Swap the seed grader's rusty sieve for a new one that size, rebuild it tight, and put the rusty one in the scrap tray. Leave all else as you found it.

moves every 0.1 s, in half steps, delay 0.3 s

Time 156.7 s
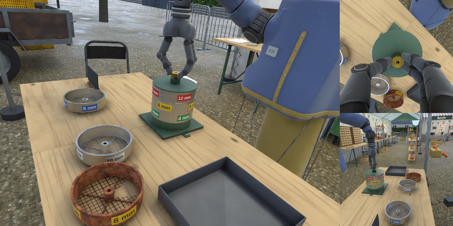C528 R509558442500600500591500459021t500478676i515522678m485523678e503443547

R503496497500554500500
R502496495500532500500
R502496495500512500500
hold
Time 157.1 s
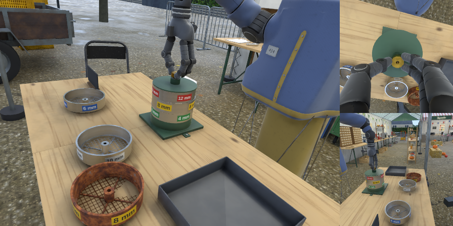C528 R509558442500600500564500423021t500478676i515521678m485523678e501445548

hold
R502496495500528500500e519474498
R503496497501556502500e519474498
R505496496501566502500t500526488m500477491
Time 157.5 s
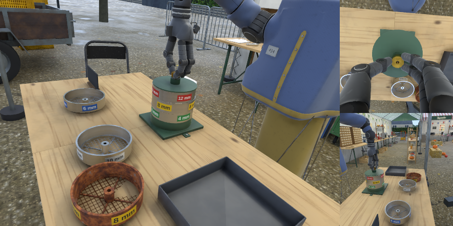C528 R509558442500600500556500417021t500478676i515521678m485523678e500446548

R503496497500566500500e489514505
R503496497500562500500
R503496497500554500500
R503496497500534500500
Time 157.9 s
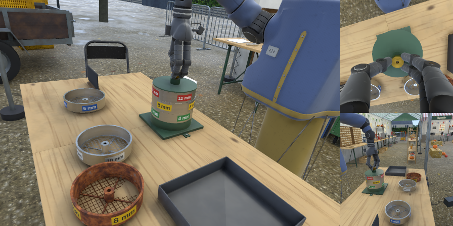C528 R510558442500600500521500402021t500478676i515521678m485523678e502444548

hold
hold
Rt500521491i500485494m500484494
Rt500507497i500495498m500494498
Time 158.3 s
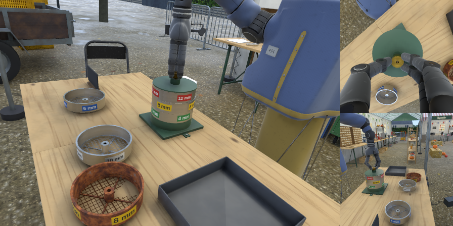C528 R510558442500600500491500400021t500477676i515521677m485522678e500446548

Rt500499500i500501500m500501500
Rt500498500i500502500m500502500
Rt500498500i500504500m500503500
Rt500498500m500503500
Ri500503500
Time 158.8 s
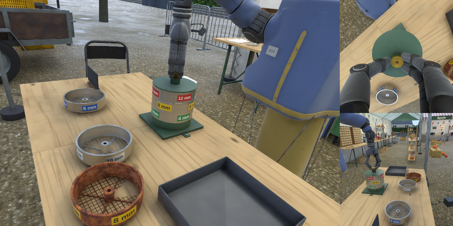C528 R510557442500600500490500400025t500475676i515522678m485523678e500446548

hold
R502494499t500497500i500504500m500503500
R502474499t500494500i500507500m500506500e511486504
R503454497t500499500i500501500m500501500e527462506
R499448483497494503500e528462499
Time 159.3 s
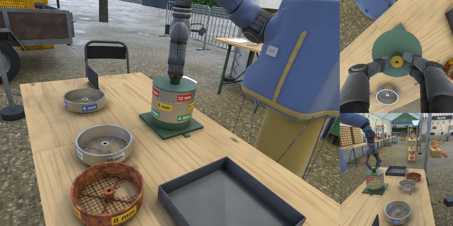C528 R509557442500600500490500401032t500472676i515526678m485527678e500446548

R491456465495486504500i500498500e518476486
R479476437493478505500e507492462
R470494415492474506500e503502442
R467510403492474508500e499510433
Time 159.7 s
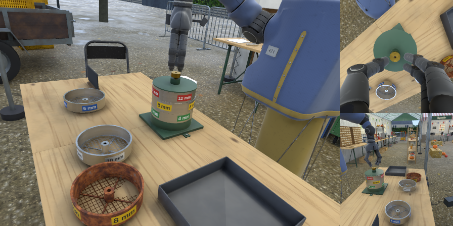C528 R509549440499600499493498400036t500470676i515528678m485529678e505439549

R467518403491472510500e498516431
R467526403490472511500e497522432
R468530405490472511500e497526432
R468532405490472511500e497528432
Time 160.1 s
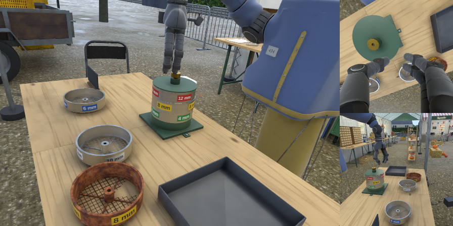C528 R502548421496600493512494401035t500471676i515528678m485528678e506438537

R467536403490472513500e498530429
R468540405490472513500e498534431
R468540407490472513500
R467542408493472514500
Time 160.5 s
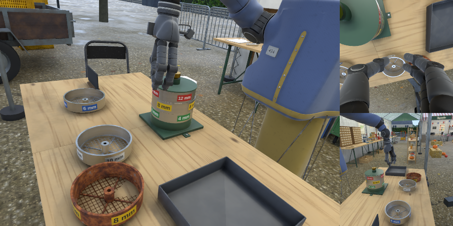C528 R494555401491599486533490406035t500471676i515528678m485528678e507442521

R468542407493472514500
R471544408491472515500e506540432
R468546411492474517500e508540433
R468548411492474517500e509546431
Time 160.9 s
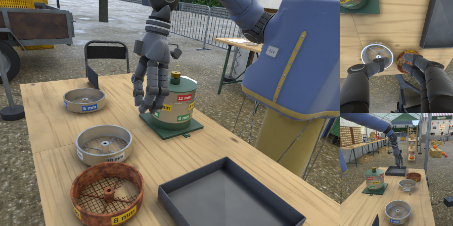C528 R486564380486597480553490416035t500471676i515528678m485528678e508449505

R471550412494474516500
R472552414494474516500
R474552420494474516500
R479546442496480515500
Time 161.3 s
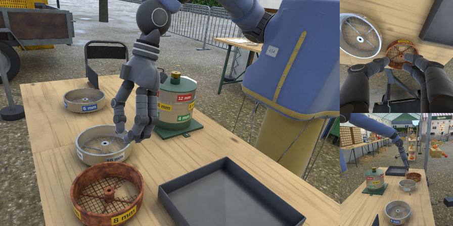C528 R478575361481594473570493429035t500471676i515528678m485528678e510457490

R489536464496486511500
R497518484
R500506496497498503500
hold
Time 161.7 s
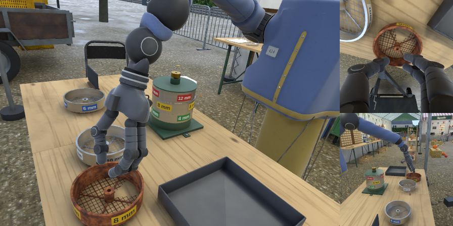C528 R473585345477592467581499442035t500471676i515528678m485528678e513468477

hold
hold
hold
hold
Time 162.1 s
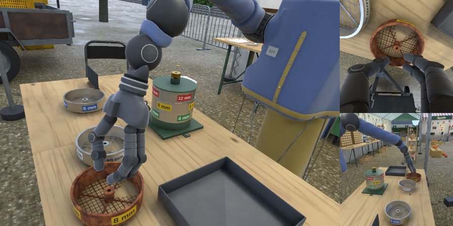C528 R472587344476591466582500443035t500471676i515528678m485528678e513470476

R501498502
hold
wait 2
R502518499t500505500i500492500m500492500
R502538499i500490500m500490500e480550493
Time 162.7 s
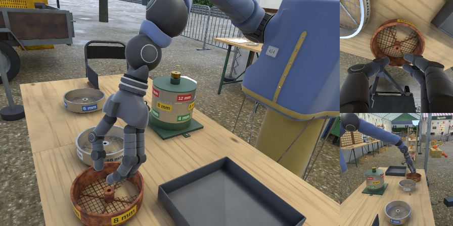C528 R472587344476591466582500443035t500471676i515528678m485528678e512470476

R502552499t500505500i500496500m500495500
R501554502t500505500i500496500m500496500
R503548501t500505500
R504538500t500504499i500496499m500496499
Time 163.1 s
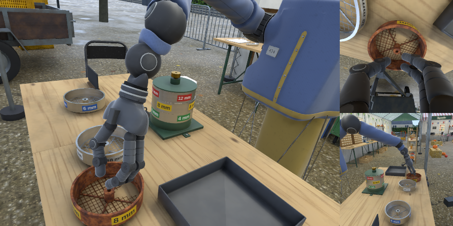C528 R472593344476591466582500443024t500475676i515521678m485521678e510474476

R502520499t500502500i500499500m500499500
Rt500504499i500497499m500497499
R503498501t500507498i500496499m500495499
Rt500511495i500491497m500491497
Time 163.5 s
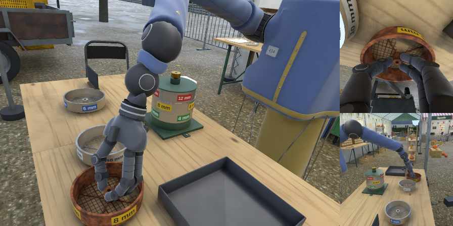C528 R472603344476591466582500443016t500480676i515518677m485518678e508482475

Rt500517492i500486495m500486495
Rt500518492m500486494
Rt500518492i500486495m500486494
hold
hold
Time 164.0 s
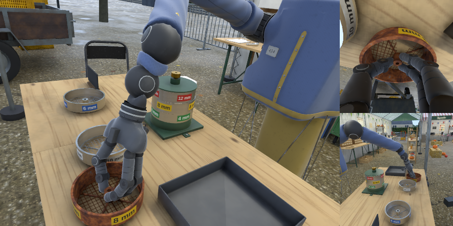C528 R472603344476591466582500443011t500483675i515516677m485516677e508482475

R504474498
R506448499502498499500
R520420500501494497500t500519491i500486494m500485494e515454504
R539408500503492497500t500521490i500484493m500483493
R565412500503490497500t500524488i500481492m500480492
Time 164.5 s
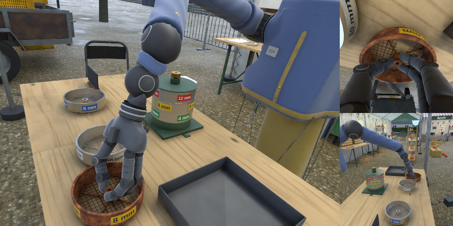C528 R472602344477591466582500443010t500483675i515516677m485516677e508482475

R587434499503490497500t500525487i500480491m500479491
R598456501503490497500t500525488
R607472500502490495500t500524488e516474497
R609486501502490495500e517480493
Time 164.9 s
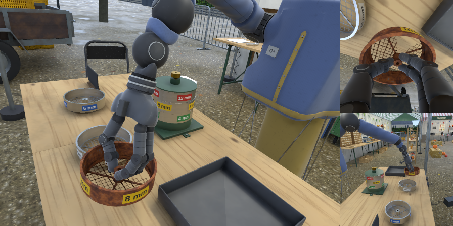C528 R483583345481592466586499449010t500484675i515516677m485516677e512467478

R614496501502490495500e515488489
R612506502502490495500e512498486
R610512503502490495500e510504483
R604520503502490495500e509510481
